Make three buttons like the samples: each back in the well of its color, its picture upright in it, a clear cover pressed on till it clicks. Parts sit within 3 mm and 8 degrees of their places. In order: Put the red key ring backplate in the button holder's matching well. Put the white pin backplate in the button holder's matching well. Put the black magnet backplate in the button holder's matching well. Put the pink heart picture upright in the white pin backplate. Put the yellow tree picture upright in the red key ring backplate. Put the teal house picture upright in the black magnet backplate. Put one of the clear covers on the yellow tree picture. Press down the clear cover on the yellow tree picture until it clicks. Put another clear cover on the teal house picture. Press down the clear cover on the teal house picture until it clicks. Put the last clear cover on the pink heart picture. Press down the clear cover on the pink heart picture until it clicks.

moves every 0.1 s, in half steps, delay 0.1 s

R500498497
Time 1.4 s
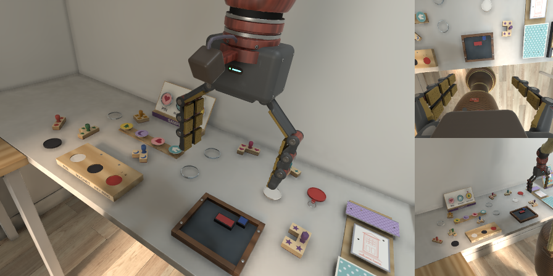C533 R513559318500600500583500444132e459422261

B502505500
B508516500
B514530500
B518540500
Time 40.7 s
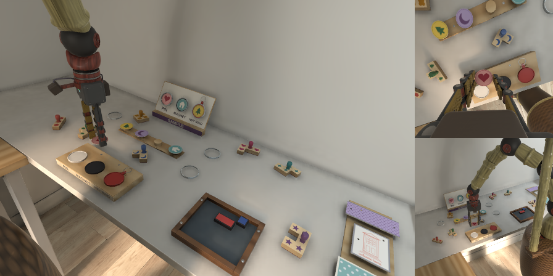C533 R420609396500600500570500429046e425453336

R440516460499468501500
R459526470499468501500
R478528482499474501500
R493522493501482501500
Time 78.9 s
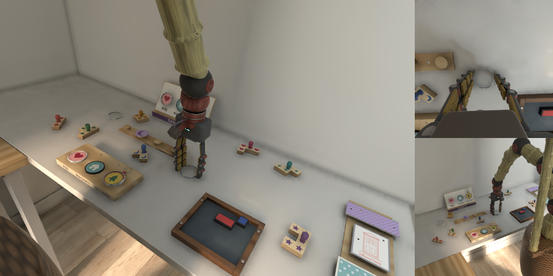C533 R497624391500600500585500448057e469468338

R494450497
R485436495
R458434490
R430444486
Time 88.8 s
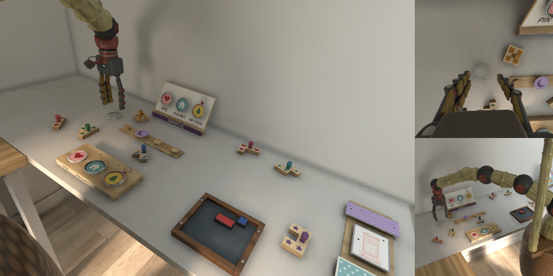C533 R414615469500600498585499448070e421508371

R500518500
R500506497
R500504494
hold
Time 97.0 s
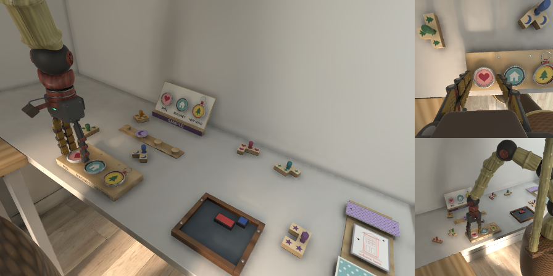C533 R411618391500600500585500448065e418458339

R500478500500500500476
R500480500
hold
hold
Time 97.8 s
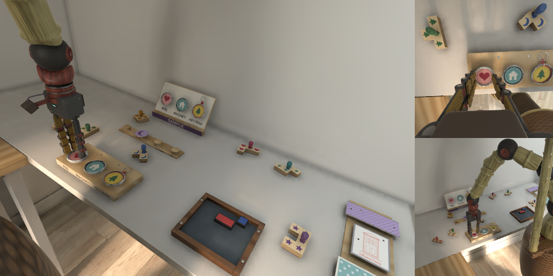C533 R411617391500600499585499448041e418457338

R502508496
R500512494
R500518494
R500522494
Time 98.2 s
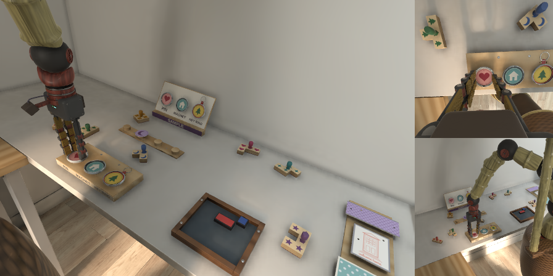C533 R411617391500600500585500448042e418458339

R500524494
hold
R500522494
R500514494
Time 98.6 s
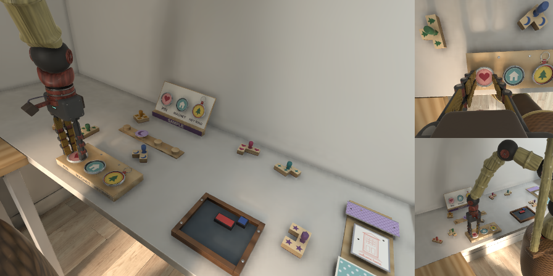C533 R411617391500600500585500448043e418458339

R502504496500500500522
R502494496
R502486496
R502486496
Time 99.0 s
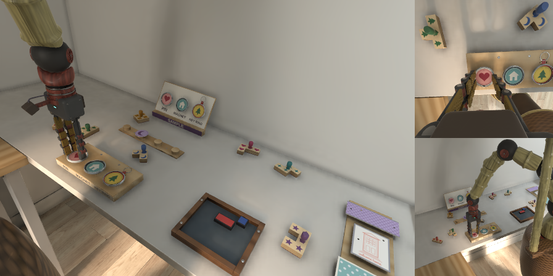C533 R411617392500600499585499448041e418457338

hold
hold
hold
hold
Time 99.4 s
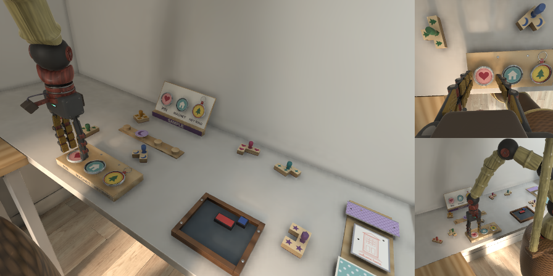C533 R411616391500600500585499448065e418456337

hold
R500482497
R500466497501500501540
R499444499501500501540
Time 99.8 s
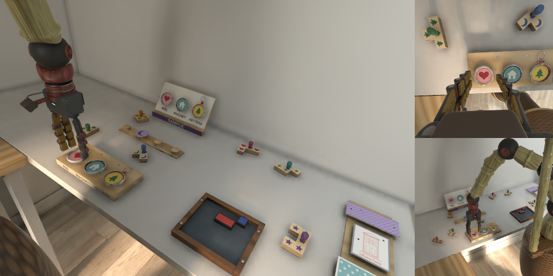C533 R411613391500600500585500448065e419454336

R500426497500500500540
R501404499500500500540
R501394499500500500540
R501408499499500499540
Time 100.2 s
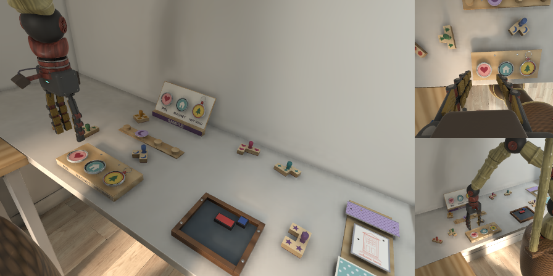C533 R411594391500600501585501448072e420443325

R500430500499500499538
R500456500
R500472500
hold
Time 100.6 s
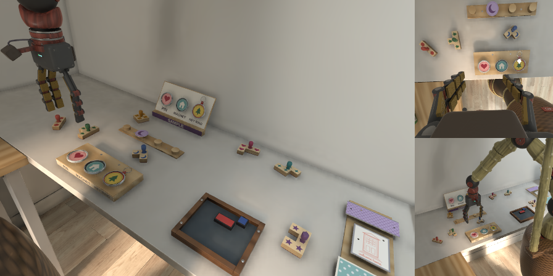C533 R411584392500600500585500448105e420438319

R502494496
hold
hold
R500496497
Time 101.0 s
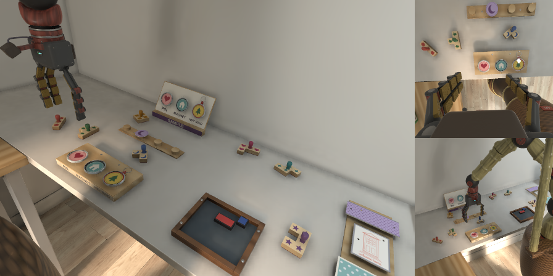C533 R411583391500600500585500448109e421438319

hold
hold
hold
hold
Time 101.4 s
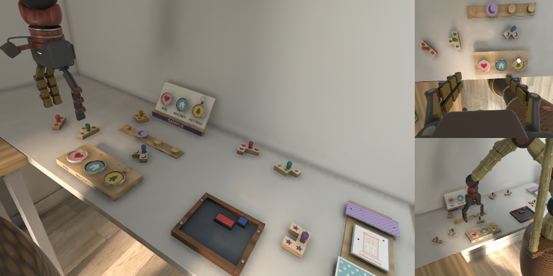C533 R411583392500600500585500448109e420438319

hold
hold
hold
hold
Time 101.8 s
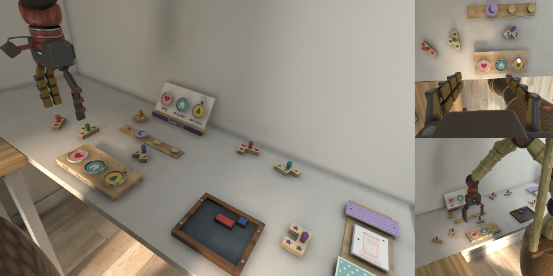C533 R411583392500600500585500448109e420438319

done
